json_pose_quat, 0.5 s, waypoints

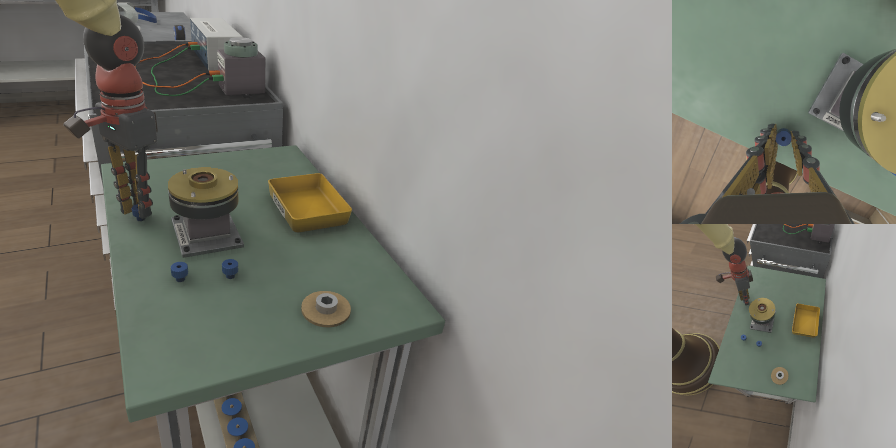R 513 301 35, 0 0 -100, 66 -75 0, 22. Camera 662 -508 507, 22 81 -54, 97 -21 9
{"arm": {"position": [0.513, 0.301, 0.035], "rotation": [0.000, 0.935, 0.355, -0.001], "gripper": 0.022}}

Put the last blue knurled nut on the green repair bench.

{"arm": {"position": [0.512, 0.300, 0.034], "rotation": [0.001, 0.935, 0.356, -0.002], "gripper": 0.038}}
